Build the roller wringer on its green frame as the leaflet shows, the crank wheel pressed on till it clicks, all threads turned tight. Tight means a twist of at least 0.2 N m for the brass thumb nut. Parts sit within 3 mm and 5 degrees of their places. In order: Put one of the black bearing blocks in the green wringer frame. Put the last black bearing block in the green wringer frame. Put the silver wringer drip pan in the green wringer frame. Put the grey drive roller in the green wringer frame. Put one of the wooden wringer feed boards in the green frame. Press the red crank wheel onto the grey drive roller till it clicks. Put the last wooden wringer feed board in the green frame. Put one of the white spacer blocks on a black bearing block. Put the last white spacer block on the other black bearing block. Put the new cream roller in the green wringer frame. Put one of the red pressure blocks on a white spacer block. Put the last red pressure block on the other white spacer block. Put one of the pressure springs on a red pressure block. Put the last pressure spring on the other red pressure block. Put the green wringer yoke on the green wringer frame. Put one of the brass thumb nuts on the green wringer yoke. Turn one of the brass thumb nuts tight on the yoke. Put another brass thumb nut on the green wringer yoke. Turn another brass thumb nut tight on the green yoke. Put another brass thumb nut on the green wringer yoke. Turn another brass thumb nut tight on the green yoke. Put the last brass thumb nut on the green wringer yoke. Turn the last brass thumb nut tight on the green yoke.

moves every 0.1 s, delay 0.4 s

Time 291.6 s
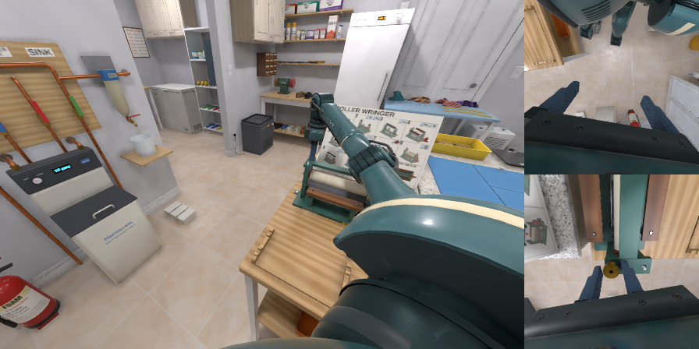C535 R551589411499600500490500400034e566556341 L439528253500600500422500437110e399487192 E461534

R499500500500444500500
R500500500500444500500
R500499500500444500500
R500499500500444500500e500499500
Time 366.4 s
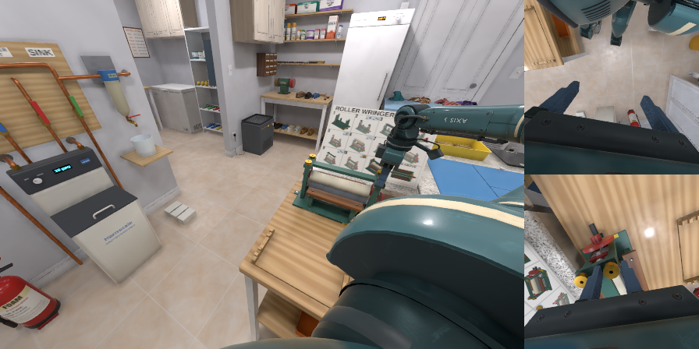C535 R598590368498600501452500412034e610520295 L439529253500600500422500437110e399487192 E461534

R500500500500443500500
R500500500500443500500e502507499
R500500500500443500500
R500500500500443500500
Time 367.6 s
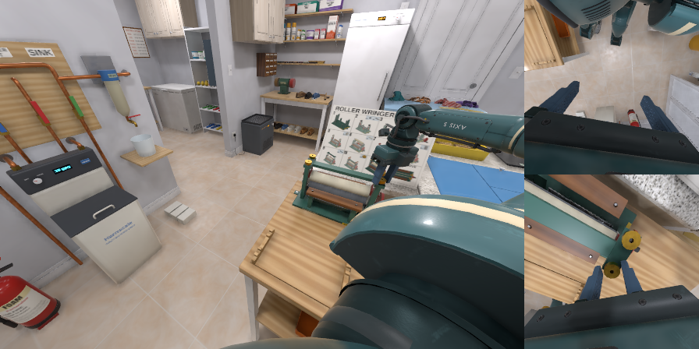C535 R598590368498600500591502541034e612527295 L439529253500600500422500437110e399487192 E461534

R500500500500443500500
R500500500500444500500e501505500
R500500500500443500500
R500500500500443499500
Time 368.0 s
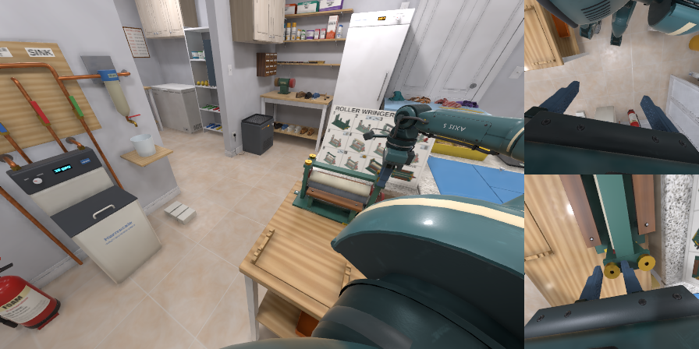C535 R598590368499600500531501595034e612529295 L439529253500600500422500437110e398487192 E461534

R500500500500443499500
R500500500500444500500e501506500
R501500500500443500500
R500500500500444499500
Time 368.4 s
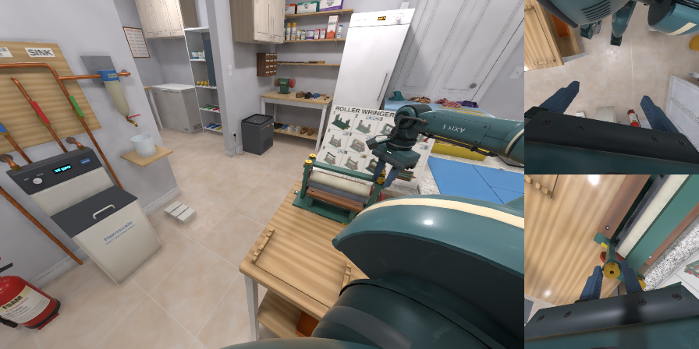C535 R598590368499600500451500587034e613530295 L439529253500600500422500437110e398487192 E461534

R500500500500456499500
R500500500500478500500
hold
hold
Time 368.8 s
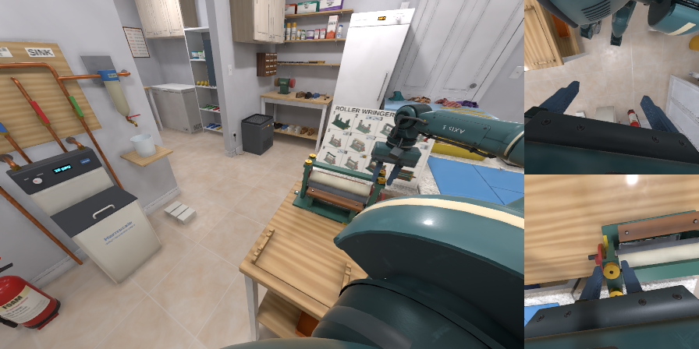C535 R598590368499600500403499524034e613531294 L439529253500600500422500437110e399487192 E461534

R500500500500500500500
hold
hold
R500500500500500500487
hold
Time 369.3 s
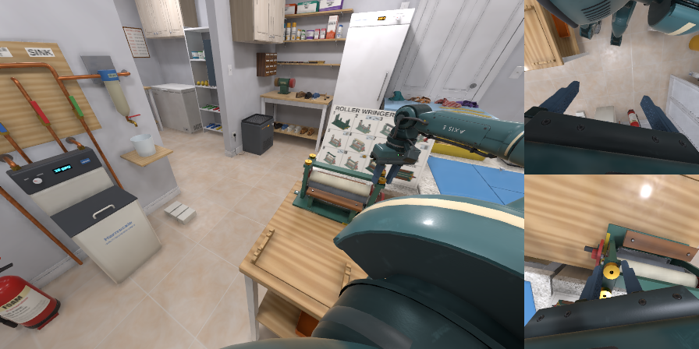C535 R598590368499600500400499504034e613531294 L439529253500600500422500437110e399487192 E461534

hold
hold
R500500500500513500500
R500500500500535500492
R500500500500550500500e500501500
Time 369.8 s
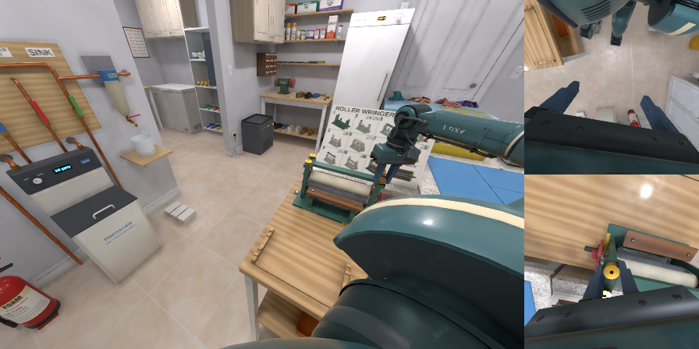C535 R598590368499600500400499504026e613531294 L439529253500600500422500437110e399487192 E461534

R500500500500555501500
R500500500500557501500
R500500500500558500500
R500500500500557500500
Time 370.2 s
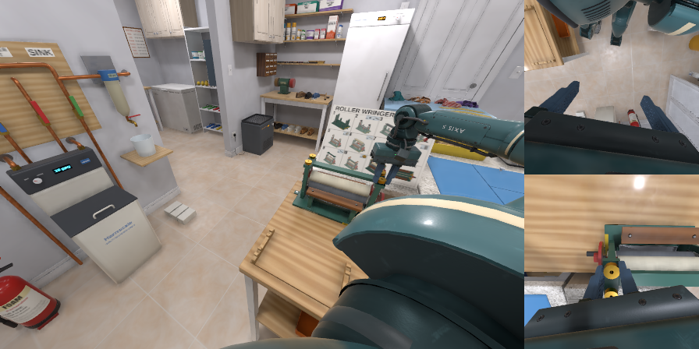C535 R598590368499600500410499544026e613531295 L439529253500600500422500437110e399487192 E461534

R500500500500556501500e500499500
R500500500500556501500
R500500500500557500500
R500500499500557500500
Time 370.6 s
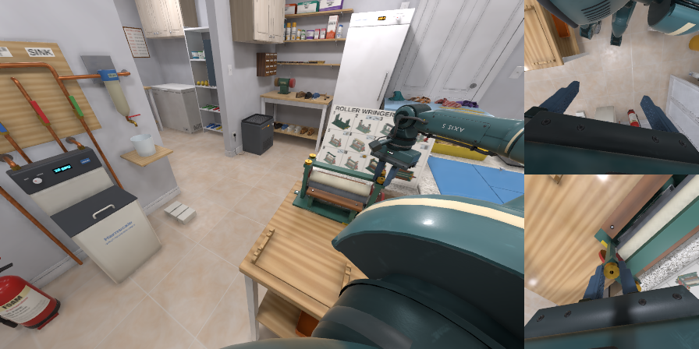C535 R598590368499600500473500596026e612529295 L439528253500600500422500437110e399487192 E461534

R500500499500557500500e500498499
R500500499500556500500
R500500499500557500500
R500500499500557501500
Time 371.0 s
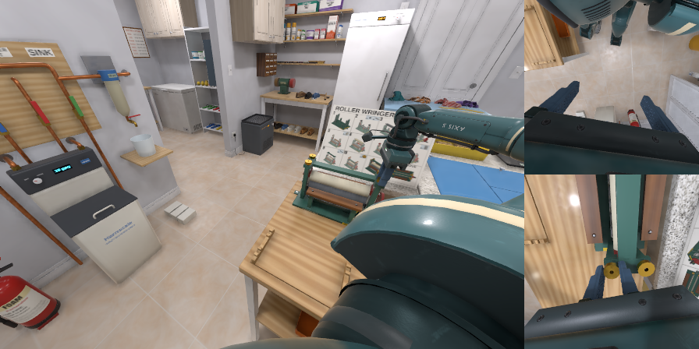C535 R598590368498600500552501585026e612528295 L439529253500600500422500437110e399487192 E461534

R499500499500557501500e499497501
R499500499500556500500
R499500499499556501500
R499500499500556501500e499497501
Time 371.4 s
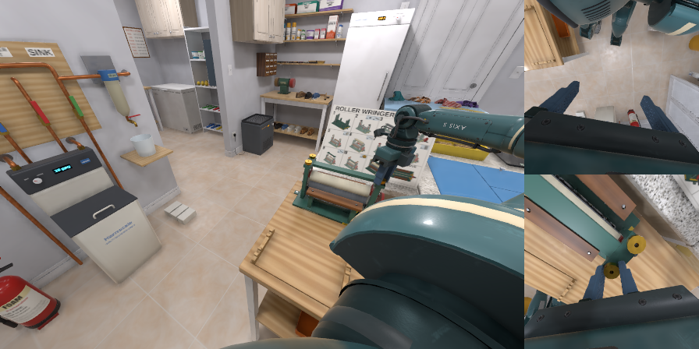C535 R599590368498600500598502518026e612526295 L439529253500600500422500437110e399487192 E461534

R499500499500557501500
R499500499500557500500
R499500500500557501500
R499500500500556501500e499496501
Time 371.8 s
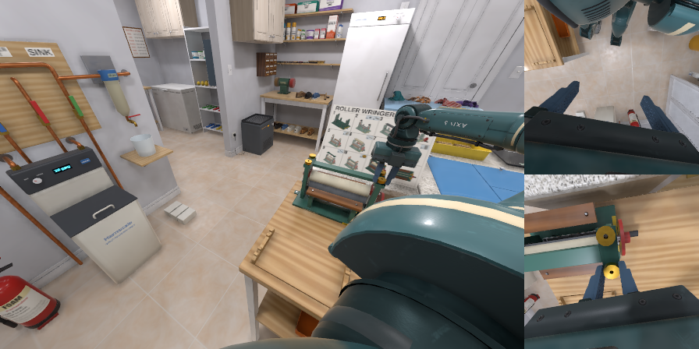C535 R599590368498600500581502441025e611525295 L439528253500600500422500437110e399487192 E461534

R499500500500557501500
R499500500500556500500
R499500500500557500500e498496501
R499500500500557501500
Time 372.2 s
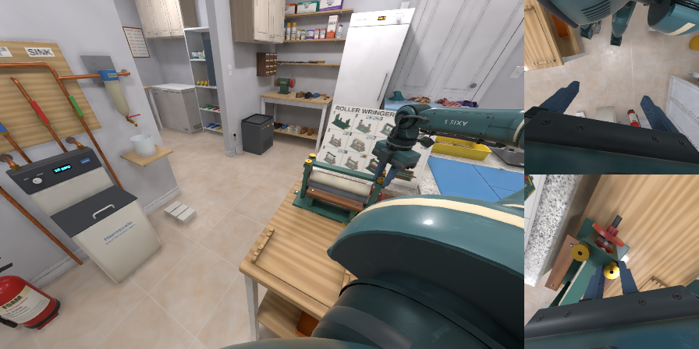C535 R599590368499600501510501401025e611522295 L439528253500600500422500437110e399487192 E461534

R499500500500557501500
R499500500500544500500
R499500500500522500500
hold
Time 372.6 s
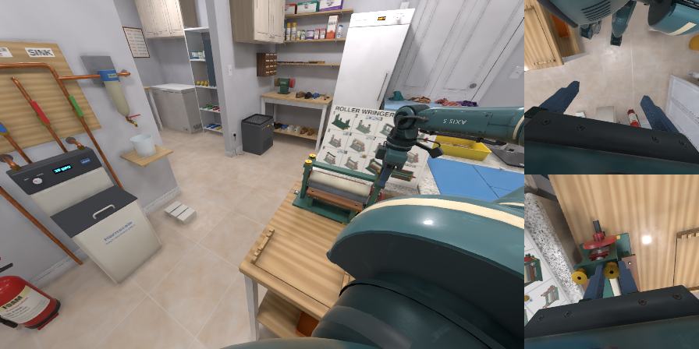C535 R599590368499600501434500425025e610520295 L439529253500600500422500437110e399487192 E461534

hold
R499500500500500500510
R499500500500500500508
hold
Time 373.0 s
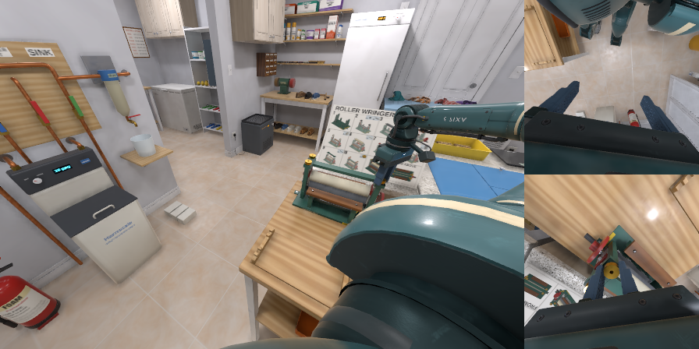C535 R598590368499600500410500457025e609518296 L439528253500600500422500437110e399487192 E461534

hold
R501500500500496500500
R501500500500477500500
R500500500500456500500e503507498
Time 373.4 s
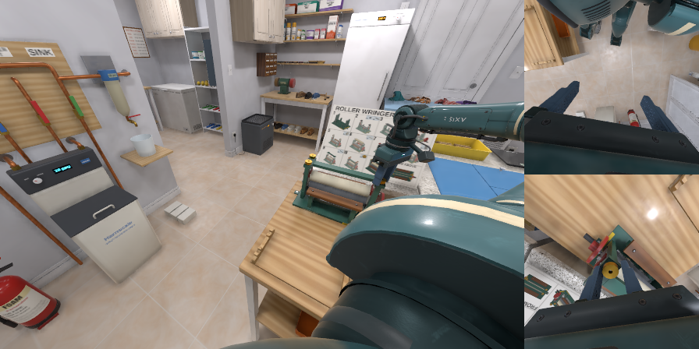C535 R598590368499600500410500457033e609518296 L439528253500600500422500437110e399487192 E461534

R500500500500445500500
R500500500500444500500
R500500500500444500500
R500500500500444500500e503508499
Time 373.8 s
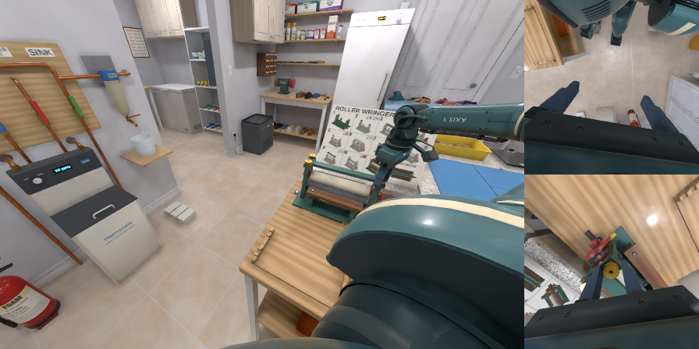C535 R598590368499600501428500431033e609519295 L439528253500600500422500437110e399487192 E461534

R500500500500443499500
R500500500500443499500
R500500500500443500500e502506499
R500500500500444500500
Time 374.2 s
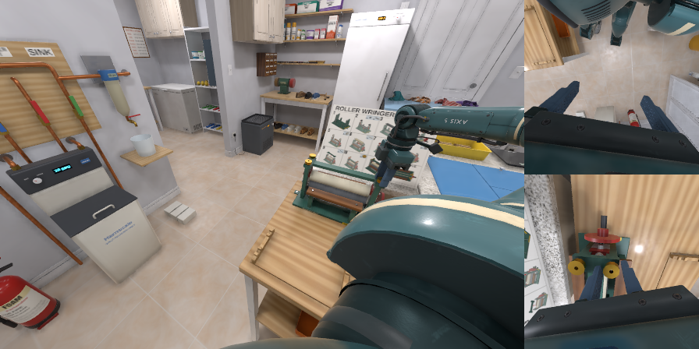C535 R598590368498600500502501400033e611522295 L439528253500600500422500437110e399487192 E461534

R500500500500443500500
R500500500500443500500e502507499
R500500500500444500500
R500500500500444500500
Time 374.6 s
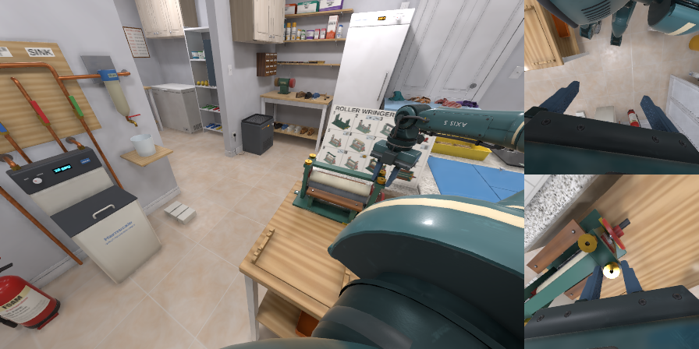C535 R598590368498600500575502434033e611525295 L439528253500600500422500437110e399487192 E461534

R500500500500443499500
R500500500500443500500e501504500
R500500500500443500500
R500500500500444500500
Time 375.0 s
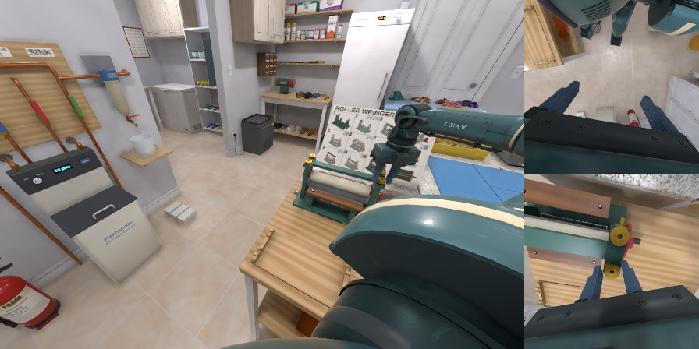C535 R598590368498600500599502511033e612527295 L439528253500600500422500437110e399487192 E461534

R500500500500443500500e501505500
R500500500500443500500
R500500500500443500500
R500500500500443500500e501504499
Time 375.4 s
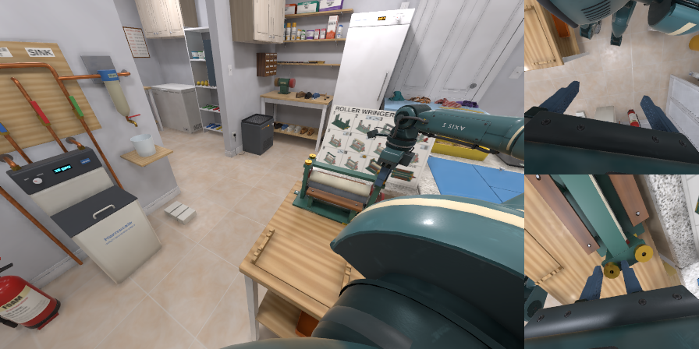C535 R598590368499600499560501580033e612528295 L439529253500600500422500437110e399487192 E461534

R500500500500444500500
R500500500500443500500
R500500500500444499500
R500500500500443500500e501505499
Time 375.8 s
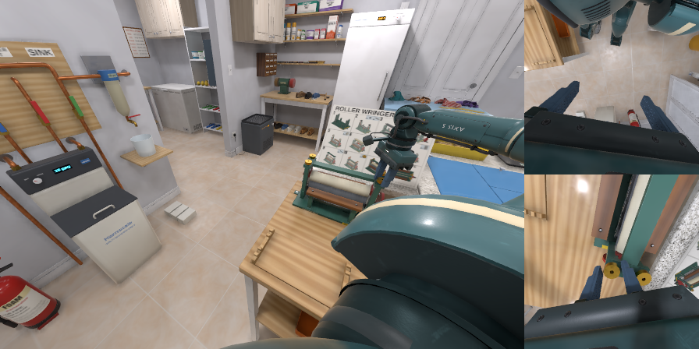C535 R598590368499600499481500598033e612530295 L439529253500600500422500437110e399487192 E461534

R501500500500443500500
R501500500500447500500
R500500500500466499500
R499500500500487500500
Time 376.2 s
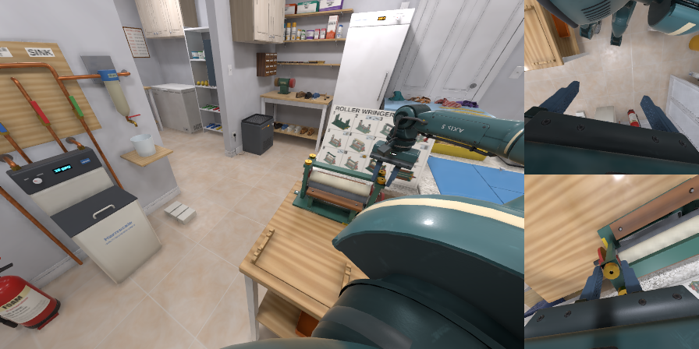C535 R598590368499600500414499552033e613531295 L439529253500600500422500437110e399487192 E461534

hold
hold
R501500500500501500487
hold
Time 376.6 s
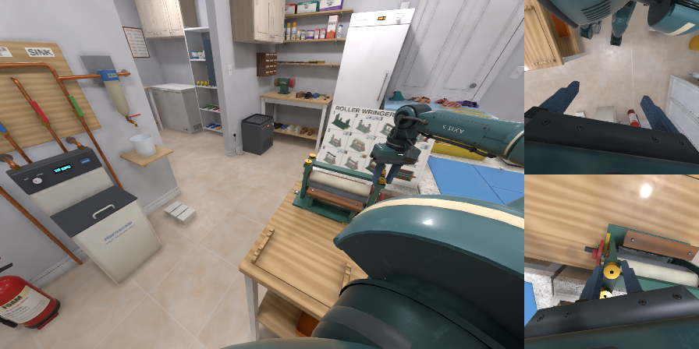C535 R598590368499600500400499504033e613531295 L439528253500600500422500437110e399487192 E461534

hold
hold
hold
hold
R500500500500503500500
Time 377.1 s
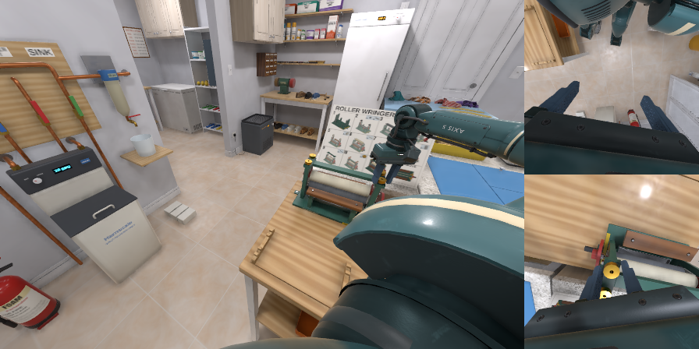C535 R599590368499600500400499504033e613531295 L439528253500600500422500437110e399487192 E461534

R500500500500523500493
R500500500500544500504e500500500
R500500500500554500500
R500500500500556500500
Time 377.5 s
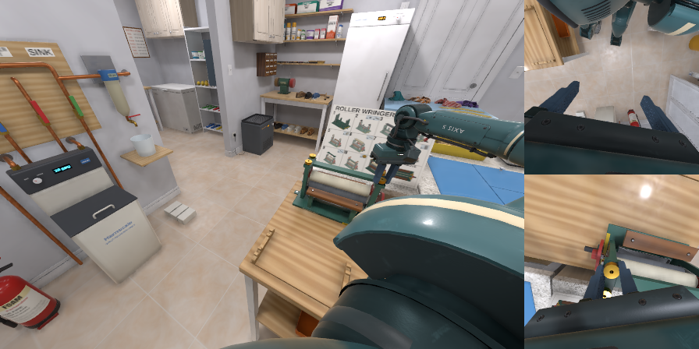C535 R598590368499600500400499505025e613531295 L439528253500600500422500437110e399487192 E461534

R500500500500557500500
R500500500500557500500e500500500
R500500500500557500500
R500500500500557501500
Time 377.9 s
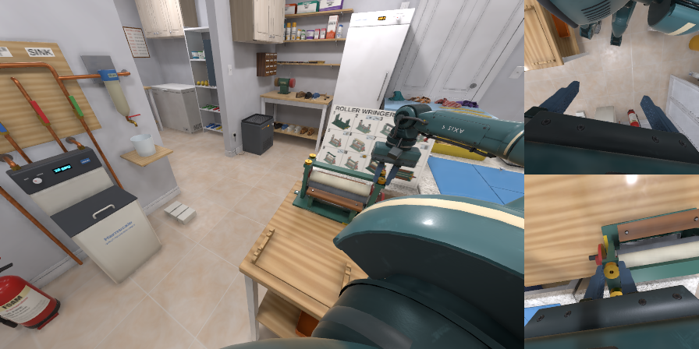C535 R598590368499600500421499562024e613530295 L439528253500600500422500437110e399487192 E461534

R500500500500556501500
R500500500500556500500
R500500500500557500500e500498499
R500500500500557500500
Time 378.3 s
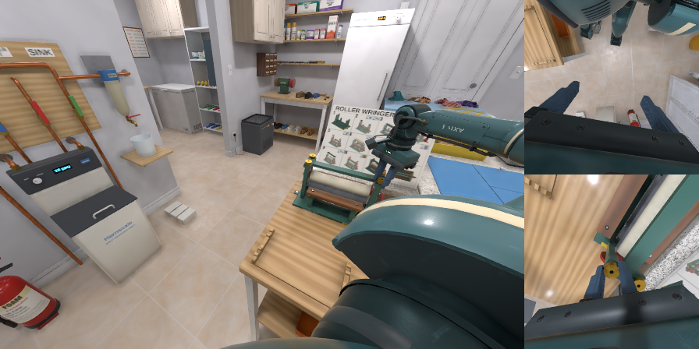C535 R598590368499600499493500600024e612530295 L439528253500600500422500437110e399487192 E461534

R500500500500556500500
R500500500500557500500
R499500500500557500500e500499498
R499500500500557500500
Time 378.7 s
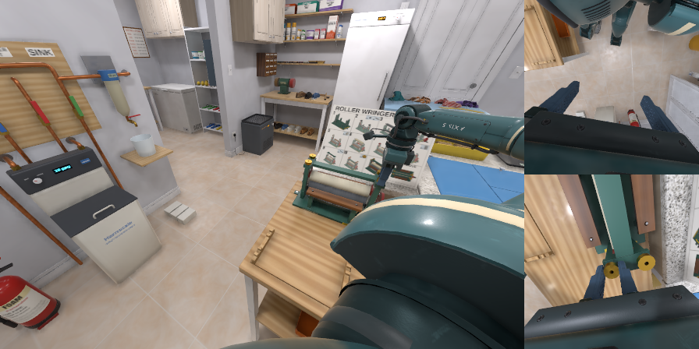C535 R598590368498600500569501573024e612528295 L439529253500600500422500437110e399487192 E461534

R499500500500556500500
R500500500500557500500
R500500500500557500500
R499500500500557500500e499496499
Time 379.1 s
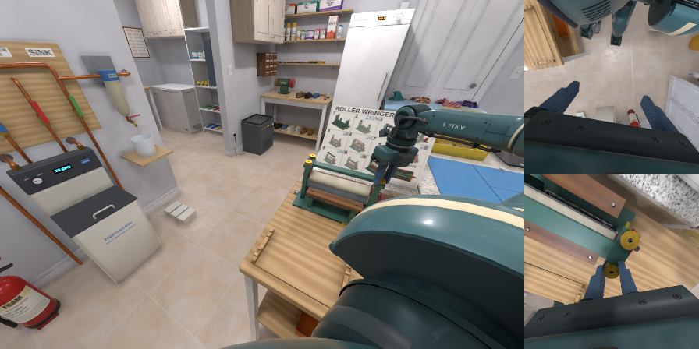C535 R598590368498600500600502499024e612527295 L439529253500600500422500437110e399487192 E461534

R499500500501557500500
R499500500501556500500
R499500500500556501500
R499500500500557501500e499496500
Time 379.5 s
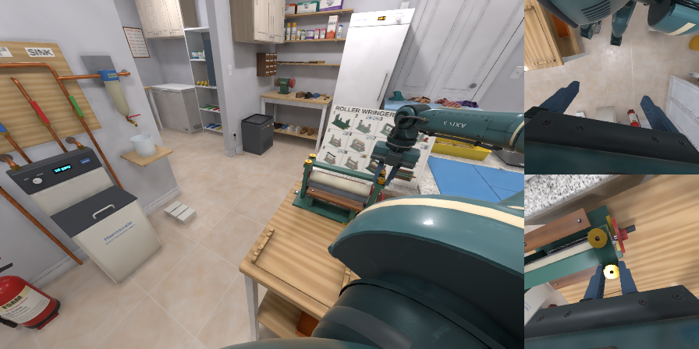C535 R599590368499600500566501425024e611524295 L439528253500600500422500437110e399487192 E461534

R499500500500556501500
R499500500500556501500
R499500500500557500500
R499500500500553500500e498495500
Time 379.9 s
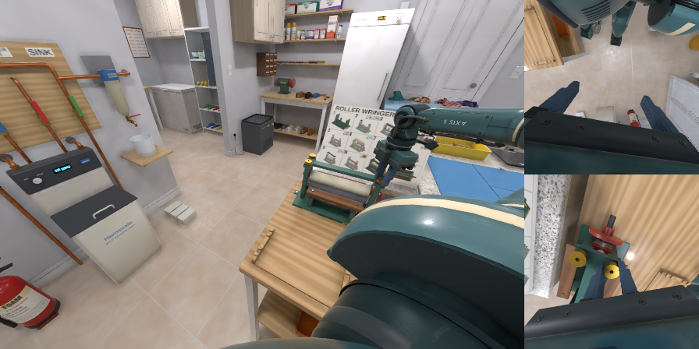C535 R599590368499600500490500401024e610521295 L439528253500600500422500437110e399487192 E461534

R499500500500535500500
hold
hold
hold
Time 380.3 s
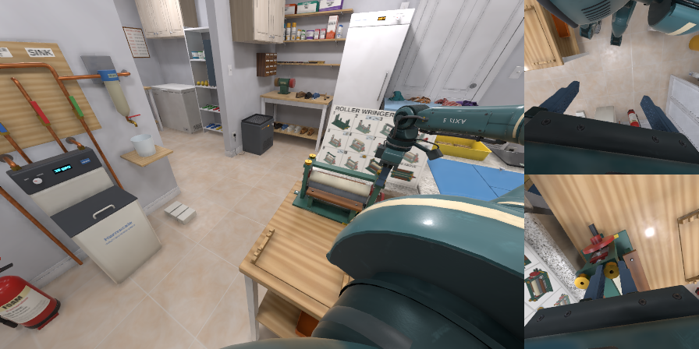C535 R599590368499600500420499439024e609519296 L439529253500600500422500437110e398487192 E461534

R499500500500500500510
hold
hold
hold
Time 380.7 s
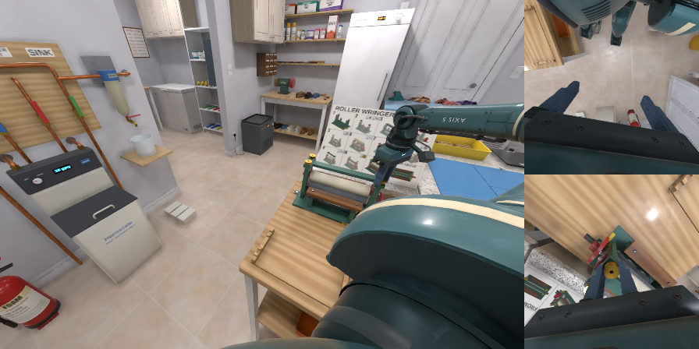C535 R598590368499600500410499457024e609519296 L439529253500600500422500437110e398487192 E461534

R501500500501487500500
R501500500500466500500
R501500500500450500500
R500500500500444500500e504509498
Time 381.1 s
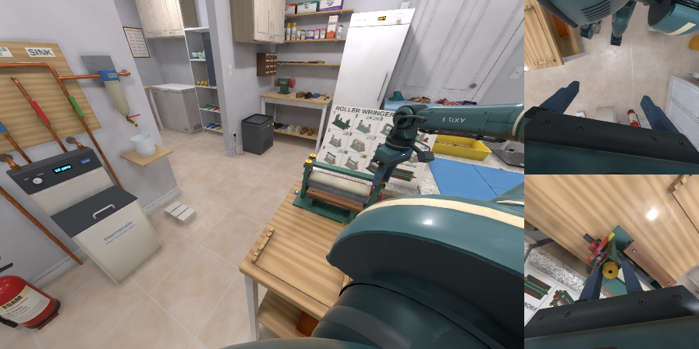C535 R598590368499600500410499457034e609519296 L439529253500600500422500437110e399487192 E461534

R500500500500443500500
R500500500500444500500
R500500500500444500500
R500500500500443499500e502507499
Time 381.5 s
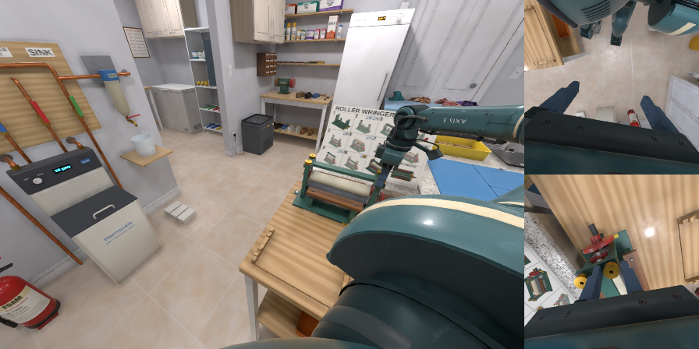C535 R598590368499600501452500412034e610521295 L439529253500600500422500437110e399487192 E461534

R500500500500444499500
R500500500500444500500
R500500500500444500500
R500501500500444500500e502507499
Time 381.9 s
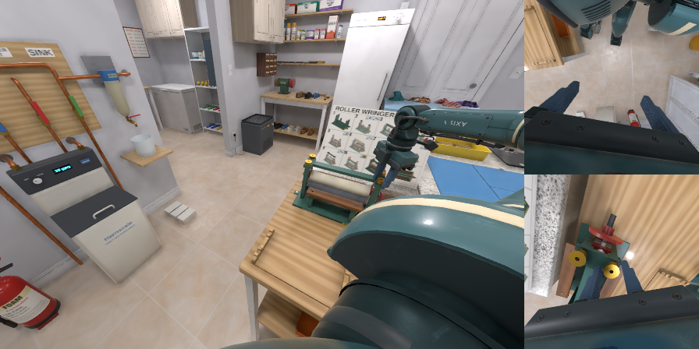C535 R599590368499600500532501405034e611523295 L439529253500600500422500437110e399487192 E461534

R500500500500444500500
R500500500500444500500
R500500500500444500500
R500500499500443500500e502506499
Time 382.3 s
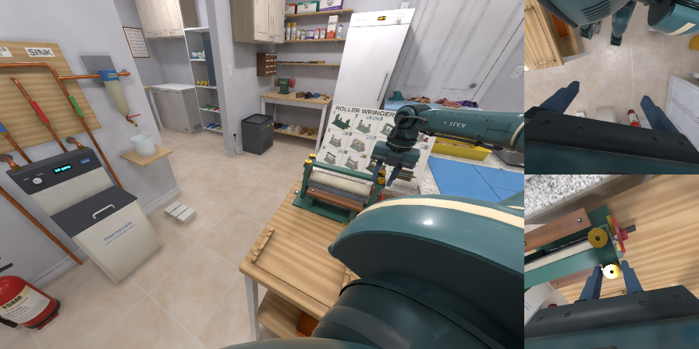C535 R598590368498600500591502459034e612525295 L439528253500600500422500437110e399487192 E461534

R500500500500443500500
R500500500500443500500
R500500500500444500500
R500500500500445500500e501505499
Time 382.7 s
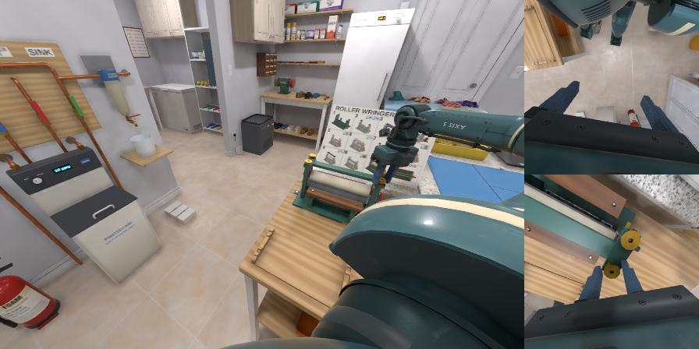C535 R599590368498600499592502538034e612528295 L439528253500600500422500437110e399487192 E461534

R500500500500444500500
R500500500500444500500
R500500500501443500500
R500500500501443500500e501504500
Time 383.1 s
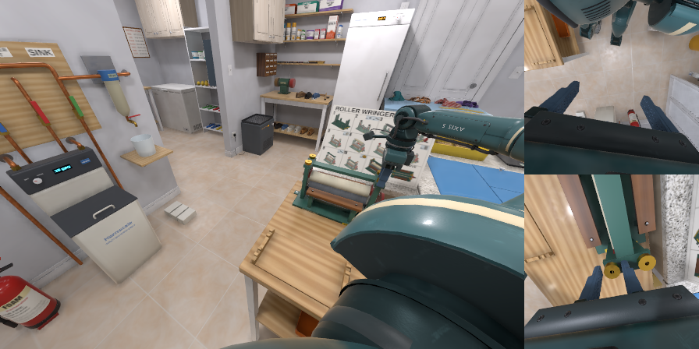C535 R598590368498600499534501594034e612529295 L439529253500600500422500437110e399487192 E461534

R500500500500444499500
R500500500500444499500
R500500500500443500500e501504499
R501500500500444500500
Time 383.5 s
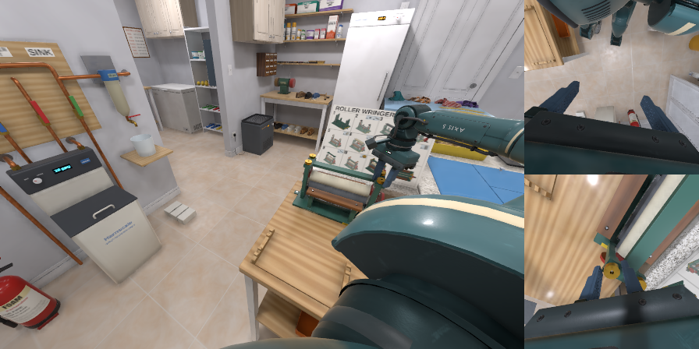C535 R598590368499600500455499589034e613530295 L439528253500600500422500437110e399487192 E461534

R500500500500456500500
R500500500500478499500
R500500500500494500500
hold
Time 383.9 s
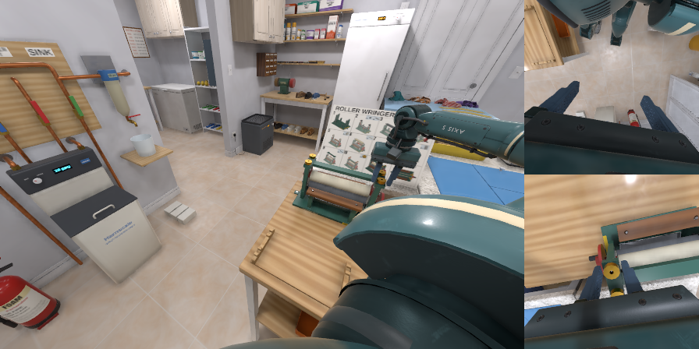C535 R598590368499600500404499527034e613532295 L439529253500600500422500437110e399487192 E461534

hold
R500500500500500500483
hold
hold
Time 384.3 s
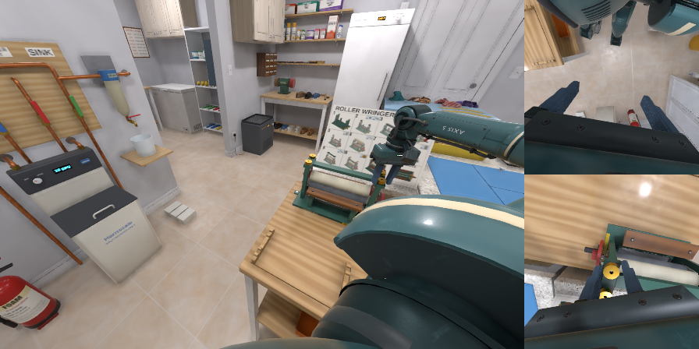C535 R598590368499600500400499508034e613532294 L439529253500600500422500437110e399487192 E461534

hold
R500500500500512500500
R500500500500531500500
R500500500500545500500e500500500
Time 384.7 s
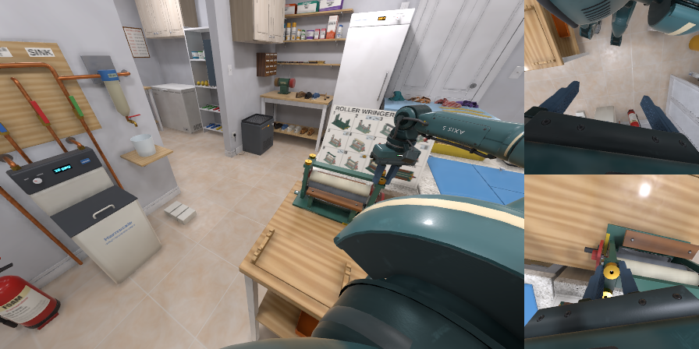C535 R598590368499600500400499508026e613532294 L439529253500600500422500437110e399487192 E461534

R500500500500549500500
R500500500500550500500
R500500500500551500500
R500500500500551501500
